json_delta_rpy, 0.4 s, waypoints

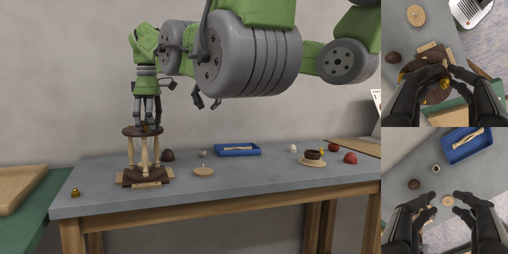R 592 -175 227, 0 1 -100, -82 -58 0, 32, tips 19 -24 146, 18 24 146, -18 24 146, -18 -23 146. L 548 97 189, 0 0 -100, -67 74 0, 7, tips 19 12 145, 18 -11 144, -18 -17 147, -18 18 146. Base. Camera -131 440 334, 79 -58 -20, -60 -80 -1

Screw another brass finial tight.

{"right": {"position": {"x": 0.1, "y": 0.1, "z": 0.0}, "thumb": {"thumb_x": 0.0, "thumb_y": -0.7, "thumb_z": 0.1}, "index": {"index_x": 0.0, "index_y": -0.1, "index_z": 0.0}, "middle": {"middle_x": 0.0, "middle_y": -0.5, "middle_z": -0.1}, "ring": {"ring_x": 0.0, "ring_y": -0.1, "ring_z": -0.1}}, "left": {"position": {"x": -0.4, "y": 0.6, "z": 0.2}, "grip": 0.00, "thumb": {"thumb_x": 0.0, "thumb_y": -3.2, "thumb_z": -1.2}, "index": {"index_x": 0.0, "index_y": 4.8, "index_z": -1.8}, "middle": {"middle_x": 0.0, "middle_y": 11.8, "middle_z": -4.2}, "ring": {"ring_x": 0.0, "ring_y": -11.7, "ring_z": -4.1}}}
